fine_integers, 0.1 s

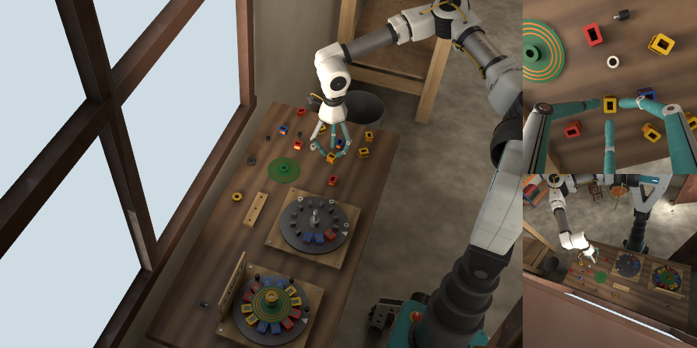R 514 -213 44, -8 2 -100, -67 -74 4, 33, tips 0 -23 200, 19 12 200, -20 11 199. Base. Camera 147 951 1386, 30 -56 -77, -89 -46 0
51443,-21293,4416,29146,-11353,-1313,3265,0,-2287,19962,1949,1152,19954,-1962,1132,19942,0,0,0

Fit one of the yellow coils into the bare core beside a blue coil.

51340,-21282,2687,29190,-11246,-1344,3884,0,-2623,19960,2212,1331,19953,-2222,1293,19940,-6,5,1
